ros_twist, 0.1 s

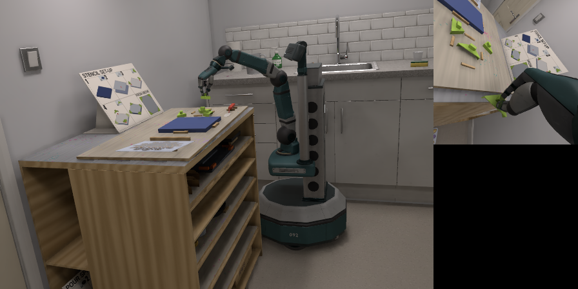R 430 313 931, 20 -1 -98, 64 76 12, 1, tips 15 36 124, 16 58 126, 7 45 63. Base. Camera -269 2196 1227, 32 -91 -28, -95 -30 -9

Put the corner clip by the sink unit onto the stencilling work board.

twist: {linear: {x: -0.116, y: 0.116, z: -0.020}, angular: {x: -0.12, y: 0.13, z: 0.34}}
gripper: {position: 0.000}
thumb: {thumb_x: 0.000, thumb_y: 0.000, thumb_z: 0.000}
index: {index_x: 0.000, index_y: 0.000, index_z: 0.000}
middle: {middle_x: 0.000, middle_y: 0.000, middle_z: 0.000}
cmd_vel: {linear: {x: 0.000, y: 0.000}, angular: {z: 0.00}}
